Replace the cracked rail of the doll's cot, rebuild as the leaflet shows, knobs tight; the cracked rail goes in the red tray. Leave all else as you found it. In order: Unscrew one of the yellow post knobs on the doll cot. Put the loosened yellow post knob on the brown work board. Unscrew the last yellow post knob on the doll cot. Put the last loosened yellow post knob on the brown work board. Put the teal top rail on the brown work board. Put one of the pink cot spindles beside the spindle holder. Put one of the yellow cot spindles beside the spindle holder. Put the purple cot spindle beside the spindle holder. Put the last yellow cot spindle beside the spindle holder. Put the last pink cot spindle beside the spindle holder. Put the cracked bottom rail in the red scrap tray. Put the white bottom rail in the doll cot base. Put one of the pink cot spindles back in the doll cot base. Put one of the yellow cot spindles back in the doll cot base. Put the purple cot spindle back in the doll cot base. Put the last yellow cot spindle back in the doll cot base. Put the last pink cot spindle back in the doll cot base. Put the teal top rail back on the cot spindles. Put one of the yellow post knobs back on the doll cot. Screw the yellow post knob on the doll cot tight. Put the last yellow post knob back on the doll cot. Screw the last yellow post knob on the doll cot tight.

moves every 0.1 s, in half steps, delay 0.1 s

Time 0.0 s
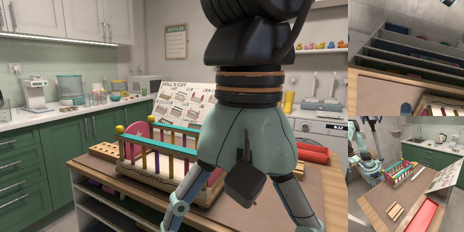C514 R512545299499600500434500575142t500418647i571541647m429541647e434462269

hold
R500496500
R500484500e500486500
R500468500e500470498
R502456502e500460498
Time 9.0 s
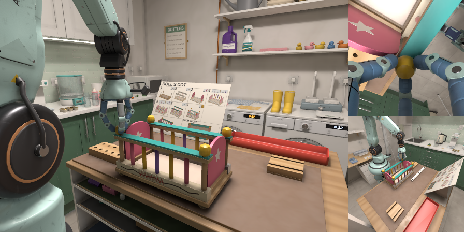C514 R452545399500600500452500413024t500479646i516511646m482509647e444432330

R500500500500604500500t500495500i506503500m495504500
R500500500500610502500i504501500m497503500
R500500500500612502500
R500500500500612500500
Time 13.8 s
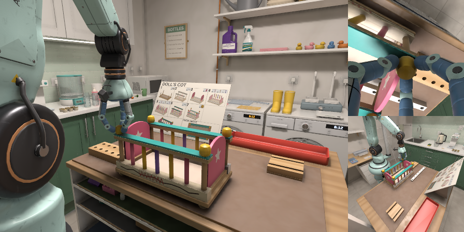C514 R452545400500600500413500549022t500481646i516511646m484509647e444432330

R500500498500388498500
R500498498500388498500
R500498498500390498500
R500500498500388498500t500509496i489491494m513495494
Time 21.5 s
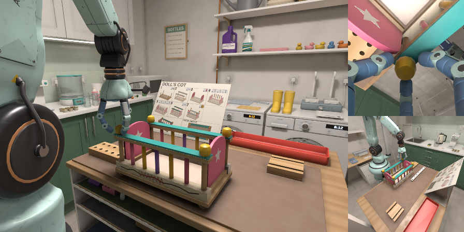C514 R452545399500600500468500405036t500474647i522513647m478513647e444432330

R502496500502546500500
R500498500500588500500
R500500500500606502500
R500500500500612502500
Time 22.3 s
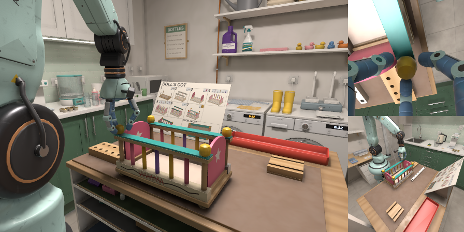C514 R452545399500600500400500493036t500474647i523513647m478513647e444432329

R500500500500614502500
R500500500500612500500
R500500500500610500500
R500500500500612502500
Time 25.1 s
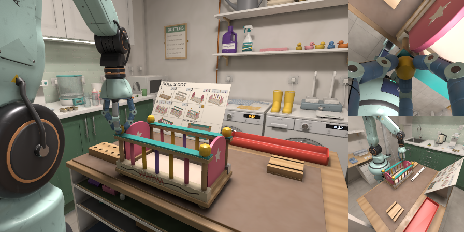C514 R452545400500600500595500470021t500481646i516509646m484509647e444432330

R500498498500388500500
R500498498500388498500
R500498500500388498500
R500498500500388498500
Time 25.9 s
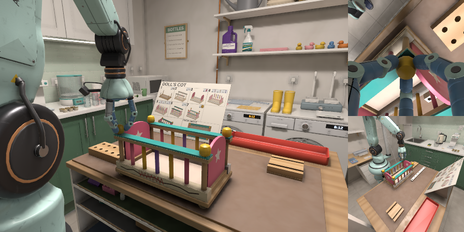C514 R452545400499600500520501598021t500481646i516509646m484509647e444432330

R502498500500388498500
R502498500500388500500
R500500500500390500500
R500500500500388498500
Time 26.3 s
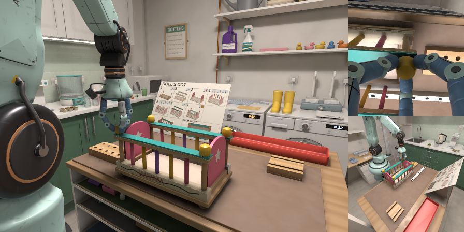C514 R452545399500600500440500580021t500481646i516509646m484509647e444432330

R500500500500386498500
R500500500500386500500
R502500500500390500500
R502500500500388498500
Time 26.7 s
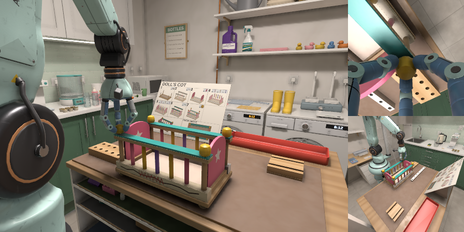C514 R452545399500600500400500509021t500481646i516509646m484509647e444432330

R500500500500386498500
R500500500500386500500t500509496i488492494m513492493
R500500500500390500500t500503499i496498498m505498498
R500500500500396500500t500499500i501501500m499501500
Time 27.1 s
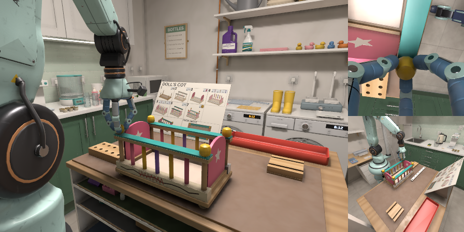C514 R452545399500600500427500432021t500481646i516509646m484509647e444432330

R500500500500434500500t500497500i503502500m498502500
R500500500500476500500t500495500i504502500m496503500
Rt500494500i506503500m495503500
Rt500497500i504502500
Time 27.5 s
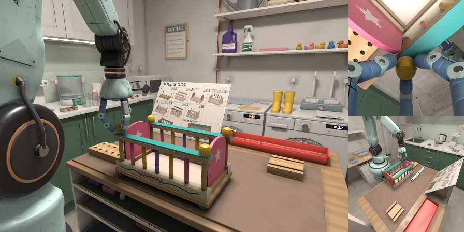C514 R452545400500600500469500405028t500478646i518511646m481511647e444432330

R500500500500508500500t500499500m498501500
R500500500500544500500i501500500
R500500500500584500500
R500500500500602500500
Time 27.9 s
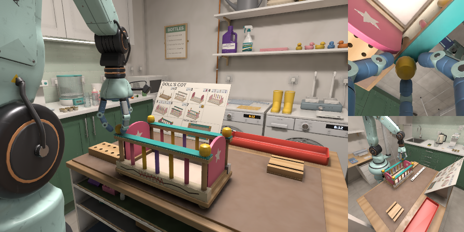C514 R452545400500600500457500410036t500474646i522513647m477513647e444432330

R500500500500602500500
R500500500500606500500
R500500500500604502500
R500500500500604502500
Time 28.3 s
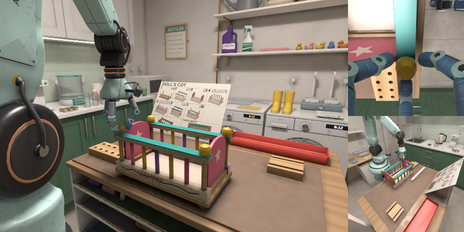C514 R452545399501600500406500466036t500474646i522513647m477513647e444432330

R500500500500606500500
R500500500500604500500
R500500500500604500500
R500500500500604500500
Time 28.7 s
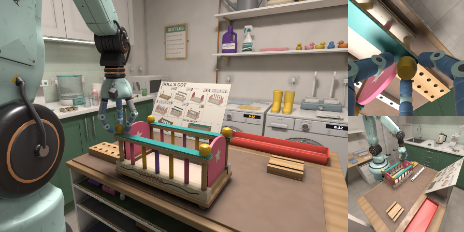C514 R452545399500600500409500542036t500474646i522513647m477513647e444432330

R500500500500606502500
R500500500500604502500
R500500500500604500500
R500500500500604500500
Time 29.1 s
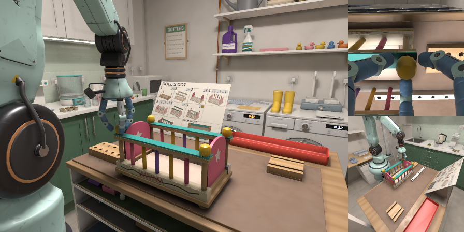C514 R452545399500600499465501594036t500474646i522513647m477513647e444432330

R500500500500604500500
R500500500500606500500
R500500500502604500500
R500500500502604502500
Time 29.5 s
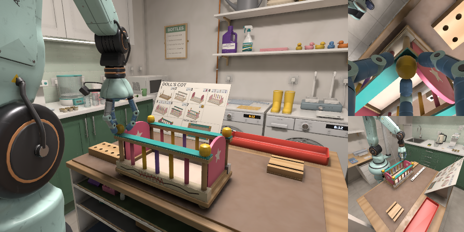C514 R452545399500600499542501591036t500474646i522513647m477513647e444432330

R500500500500606502500
R500500500500604500500
R500500500500604500500
R500500500500604500500
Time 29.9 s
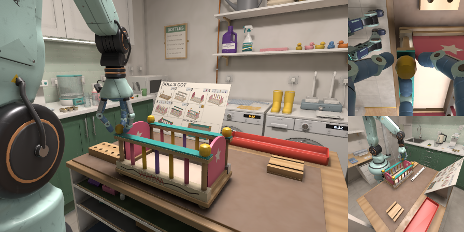C514 R452545400500600500594500535036t500474646i522513647m477513647e444432330

R500500500500606500500
R500500500500604500500
R500500500502604502500t500505500i496497500m505497500
R500500500502604500500
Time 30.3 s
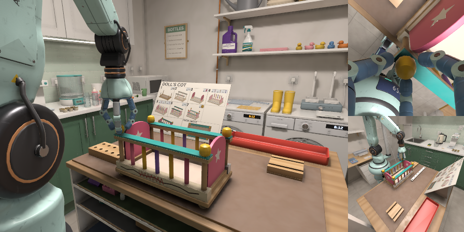C514 R452545400500600500591500458036t500474646i522513647m477513647e444432330

R500500498500604500500t500505500i496498500m505497500
R500500500500604500500t500505500i495498500m505497499
R500500500500590500500t500499500i496498500m505497500
R500500500500514500500t500499500i495497500m501499500
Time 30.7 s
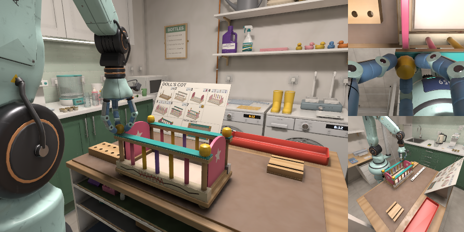C514 R452545399500600500535500406025t500479647i518510647m483510647e444432329

R500500500500432500500t500505498i494497497m506496497
R500500502500396500500t500512496i488493493m512493493
R500500502500388500500t500515494i484490490m518491490
R500500500500388500500
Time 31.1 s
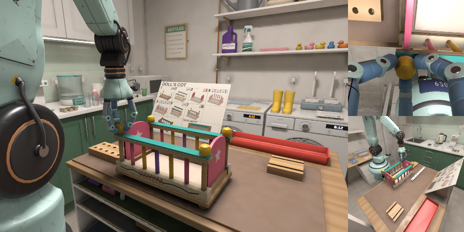C514 R452545399500600500559500419022t500480647i516510647m483509647e444432330

R500498498500390498500
R500498500500388498500
R500498500500388500500
R500498500500386500500
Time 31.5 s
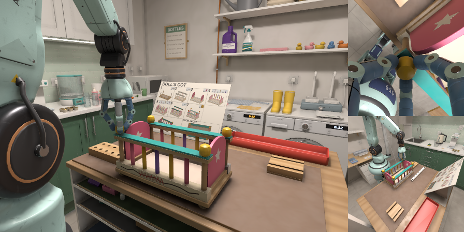C514 R452545400500600500599500489021t500481646i516510646m484509647e444432330

R500498500500390498500
R500498498500388498500
R500500498500386500500
R500500500500388500500
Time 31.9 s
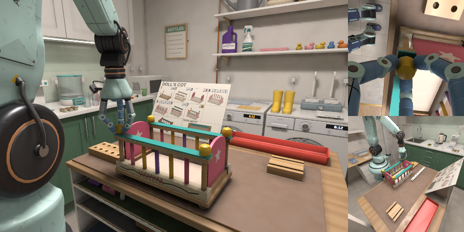C514 R452545400500600500574500567021t500481646i516510646m484509647e444432330

R500498500500388498500
R500498500500388498500
R500500500500388498500
R502500500500388498500
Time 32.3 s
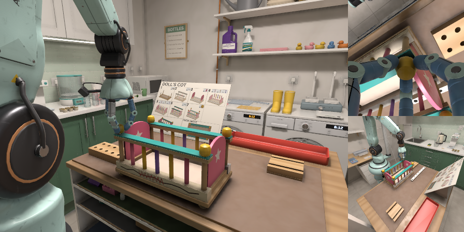C514 R452545400500600500499500600021t500481646i516510646m484509647e444432330

R500498500500388500500
R500500500500388500500
R502500500500388498500
R500500500500388498500
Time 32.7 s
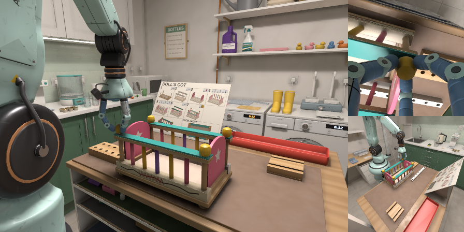C514 R452545400500600500425500567021t500481646i516510646m484509647e444432330

R500500500500390500500
R500500500500388500500
R500500500500386498500
R500500500500388498500
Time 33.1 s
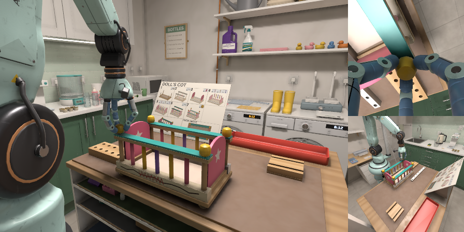C514 R452545400500600500401500489021t500481646i516510646m484509647e444432330

R500500500500390500500
R500500500500388500500
R500500500500396500500
R500498500500436500500t500513494i485491492m517492491
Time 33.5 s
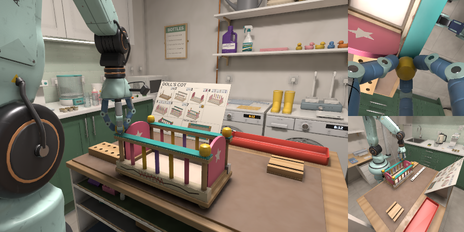C514 R452545400500600500442500419021t500481646i516510646m484509647e444432330

R500496500500476500500
hold
Rt500509496i489495495m512493494
hold
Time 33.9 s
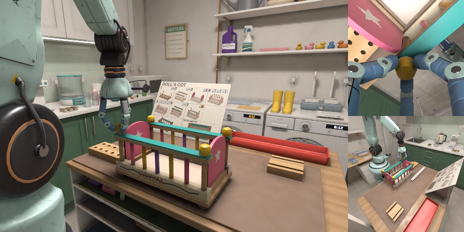C514 R452544400500600500468500405021t500481646i516509646m485510647e444432329

hold
R508476497500506500500
R521458494500520500500
R540468486500552500500i487494494m513493493
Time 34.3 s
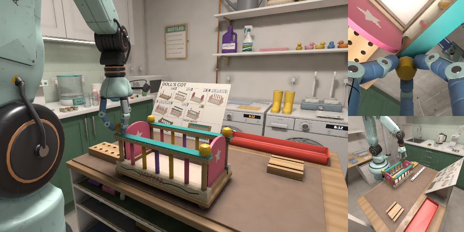C514 R453542399500600500466500406022t500481646i516510647m484510647e444432328

R556488482500584500500t500510496
R566498481500600500500t500510495i486494493m514492492
R571498480500600500500t500512494i485493492m515491491
R573498478500602500500t500513494i483492491m517490490
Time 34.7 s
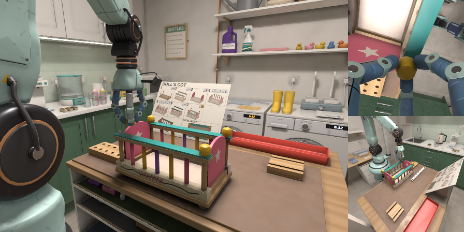C514 R464538396500600500422500437022t500481646i516510647m485510647e444431324

R573498478500602500500
R573498478498602500500m516490491
R571498480498602500500
R571500480498602498500
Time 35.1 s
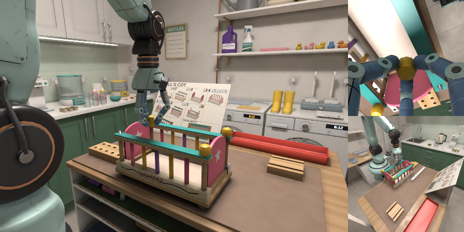C514 R479538391499600500400499508021t500482646i516510646m484510646e445432325

R571500478500600498500
R573498478500600498500
R573498478500602500500
R571498478500600500500
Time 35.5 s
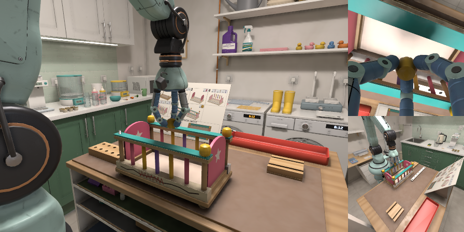C514 R495537387500600501434500575021t500482646i516510646m484510646e448432327

R571498478498600500500
R571498478498602500500
R571500478500602498500
R571500478500600498500
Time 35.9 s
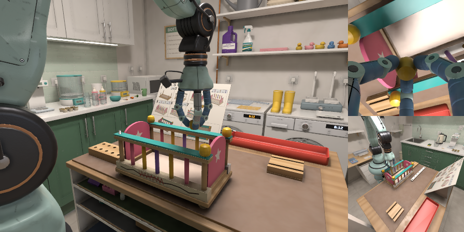C514 R510537382499600500504500600021t500482646i516510646m484510646e454434331

R571498478500602500500i483493491m516491491
R569498479500602500500
R567502479500600498500
R564512481500598498500
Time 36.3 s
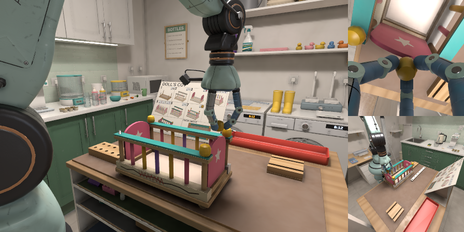C514 R525536377499600500572501570021t500482646i515511646m484510646e461436334

R560524481500596500500
R556538482500598500500
R550550485500600498500
R544556487500600498500
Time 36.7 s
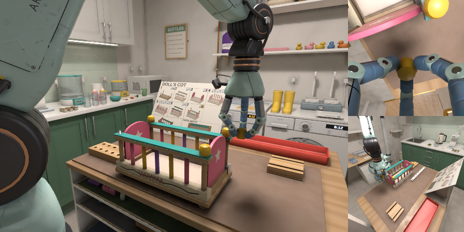C514 R538541373499600500600501503021t500482646i515511646m484510647e471440336

R540560486500602500500
R540562488500602500500
R535566490500596498500
R527580491500572498500
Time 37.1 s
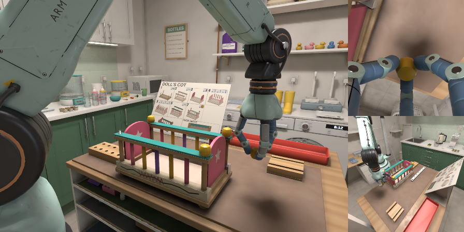C514 R548554370499600500574501433021t500482646i515511646m484510647e482446339

R517594494500542498500
R508592497500518498500
R502576498
R498556500
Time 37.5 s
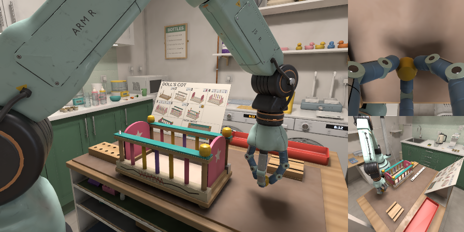C514 R552573369499600500545500411021t500482646i515511646m484510647e492454343

R498540500500500500500
R500520500
hold
Ri485493492m518491491
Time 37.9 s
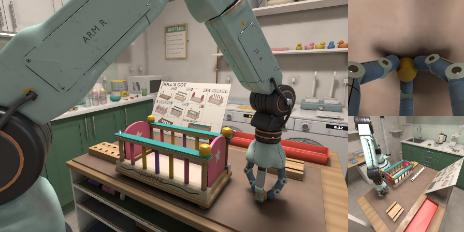C514 R552581369499600500545500411021t500482646i515511646m484510646e496458345

hold
R500500500
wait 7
Rt500511495i485494493m517492492
Rt500506498i493497497m508496497
Rt500499500i501500500m500499500
Rt500498500i502501500m498501500
Rt500496500i503502500m497502500
Rt500496500i503502500m497502500
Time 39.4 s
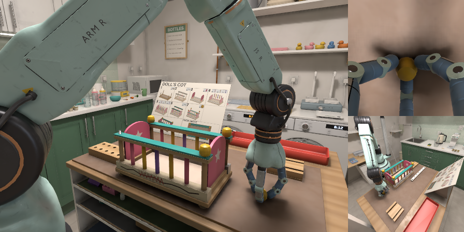C514 R552581369499600500545500411025t500480646i517512646m482511647e496458345

hold
Rt500498500i503501500m498501500
Rt500498500i502500500
R500480500i502500500m498500499
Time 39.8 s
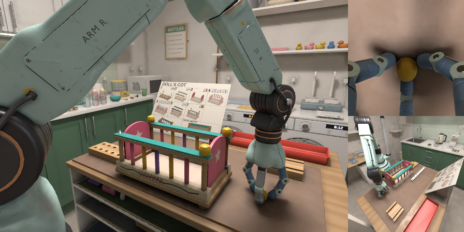C514 R552581369499600500545500411033t500476646i520513646m479513647e496458345

R498448500t500498500i502500500
R488416497500516500500t500495500i505502500m495502500
R473396493500538500500
R459388489500556500500
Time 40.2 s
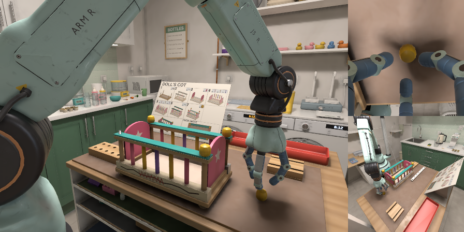C514 R550568368500600500537500407040t500472646i524514646m476514646e491453343

R447392488500566500500
R435400485500570502500
R423408484500568502500
R410422480500570502500
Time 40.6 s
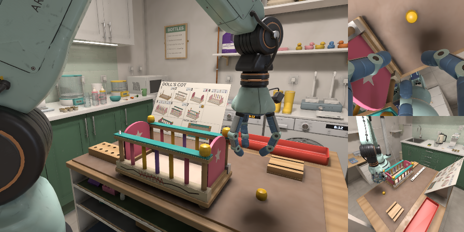C514 R538546365501600500489500401044t500470646i526515646m474515647e473440335

R398442477500570502500
R404464477500562502500
R422482481500550502500
R449494488500532504500
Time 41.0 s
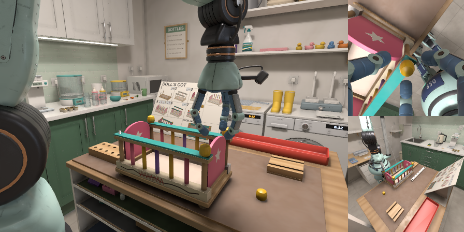C514 R518534361501600500445501416044t500470646i526515646m474515647e452432325

R478500496
R496502500500502502500
hold
hold
